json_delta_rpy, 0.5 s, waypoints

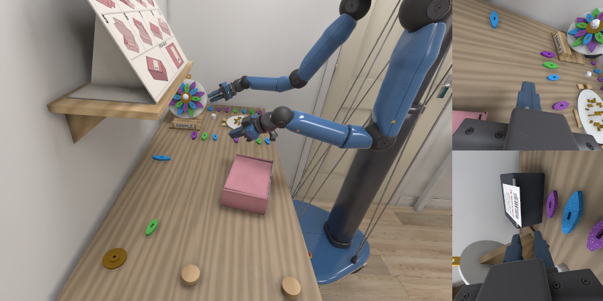R 665 -432 87, 88 19 -44, -39 -23 -89, 23. L 527 85 129, 71 -41 -58, -25 -91 33, 0. Base. Camera 551 932 576, 0 -85 -53, -100 -4 7

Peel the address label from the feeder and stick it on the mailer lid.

{"right": {"position": {"x": 12.6, "y": -23.3, "z": -2.2}, "rotation": {"roll": 7.2, "pitch": 0.9, "yaw": -8.7}}, "left": {"position": {"x": 0.1, "y": -0.1, "z": -0.7}, "rotation": {"roll": 0.0, "pitch": 0.2, "yaw": 0.1}}, "base": {"forward": -0.3, "left": 0.6, "turn_left": 0.0}}
